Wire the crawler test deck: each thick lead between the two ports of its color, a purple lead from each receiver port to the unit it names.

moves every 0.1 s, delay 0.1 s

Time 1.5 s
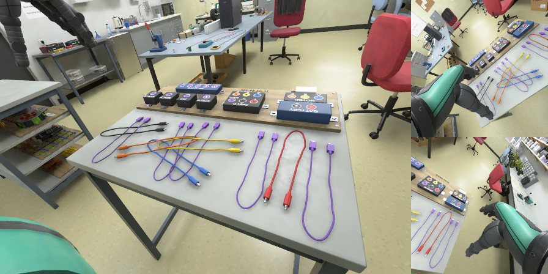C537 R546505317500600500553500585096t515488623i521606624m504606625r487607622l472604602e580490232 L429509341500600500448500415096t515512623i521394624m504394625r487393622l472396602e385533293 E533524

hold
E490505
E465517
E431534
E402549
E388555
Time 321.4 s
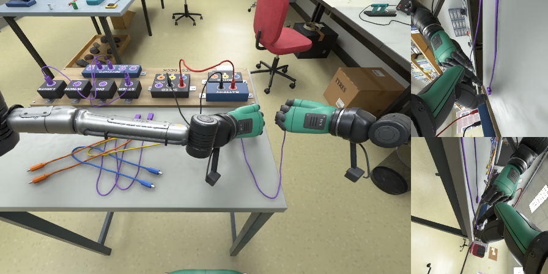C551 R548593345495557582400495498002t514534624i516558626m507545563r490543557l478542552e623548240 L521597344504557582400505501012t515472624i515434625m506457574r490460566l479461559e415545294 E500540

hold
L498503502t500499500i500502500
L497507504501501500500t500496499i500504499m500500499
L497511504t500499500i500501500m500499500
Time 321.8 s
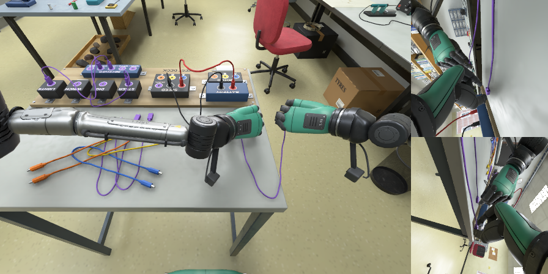C551 R548593345495557582400495498002t514534624i516558626m507545563r490543557l478542552e623548240 L521598344504557582400505501011t515472624i515434625m506457574r490460566l479461559e415546294 E500540

L499512502t500496499i500503499m500500499
L499511501t501491498i501509498m500500497r500500497l500499498e502504500
L500508500t501499500i500501500m500500501r501500500l500499500
L499507500t503494499i501506499m500500499r500500499l500500499
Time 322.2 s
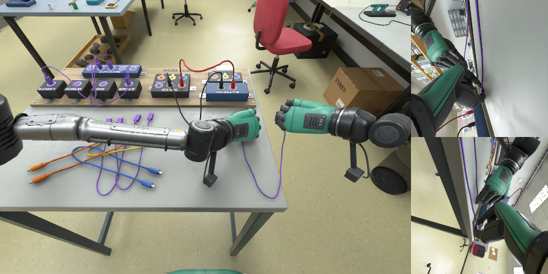C551 R548592345495557582400495498002t514534624i516558626m507545563r490543557l478542552e623548241 L521601345505556583400505502004t513466623i515438624m506456572r490460565l479461558e415549294 E500540

L499507500i501506498m500500497r500500497l501500498
Lt502501501i500502500m500500497r500500497
Li500501500m500500497r500500497l500500498
Lt502502501r500499498
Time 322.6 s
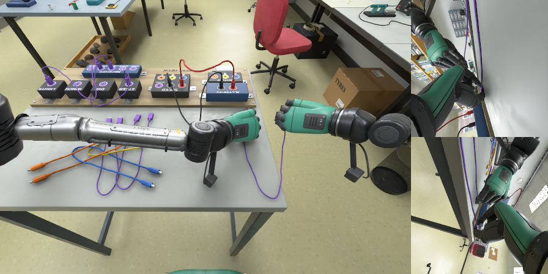C551 R548592345495557582400495498002t514534624i516558626m507545563r490543557l478542552e623548241 L521601345505555583400506502003t513466623i515438625m507456570r490460562l479460556e415549294 E500540

L499500500498500501500m500500499r500499500
L499488500497500502500m500500501l500500501
L500482501497501502500t502504500i500499500m500500502r500500502
L500485500t501503500
L500495499499500500500t500504501i500497501m500501503r500501503l501501502
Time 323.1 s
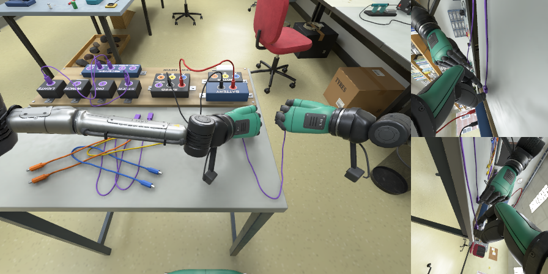C551 R548593345495557582400495498002t514534624i516558626m507545563r490543557l478542552e623548240 L520598345505557582400504502005t515468624i515438625m507456570r490459562l478461557e414544294 E500540

Lt500502501m500500502r500501503l500500502
Lm500500502r500500502l500500502
Lm500499502r500500501
hold
